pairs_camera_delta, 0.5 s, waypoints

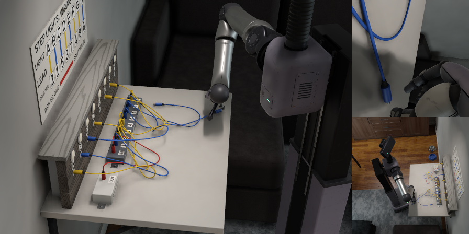R 168 -46 2151, 45 43 78, -60 -50 62, 16, tips 12 19 104, 13 59 105, 5 36 62, -8 34 55. Base. Camera 1213, 2 -82 -57

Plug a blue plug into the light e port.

position x=-9 y=+24 z=+11 rotation rx=+0.3 ry=+1.7 rz=+1.5 grip=+1 thumb thumb_x=+0 thumb_y=+0 thumb_z=+0 index index_x=+0 index_y=-1 index_z=+0 middle middle_x=+0 middle_y=+0 middle_z=+0 ring ring_x=+0 ring_y=+0 ring_z=+0 | base forward=+0 left=+0 turn_left=+0.0
